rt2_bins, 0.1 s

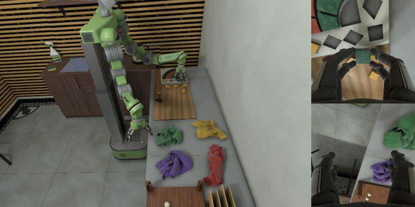R 244 -606 179, 0 0 -100, 96 28 0, 126, tips 18 -74 147, 18 74 147, -18 74 147, -18 -74 147. L 580 137 75, -1 0 -100, 97 -23 -1, 32, tips 18 24 147, 18 -24 147, -18 -24 146, -18 24 146. Base. Camera 403 -1346 1129, -4 74 -68, 100 0 -6

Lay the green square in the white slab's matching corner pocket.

0 128 128 128 128 128 128 0 128 128 128 128 128 128 128 128 128 128 128 128 139 139 126 127 128 141 220 128 128 128 128 128 128 128 128 128 128 128 128 128 128 128
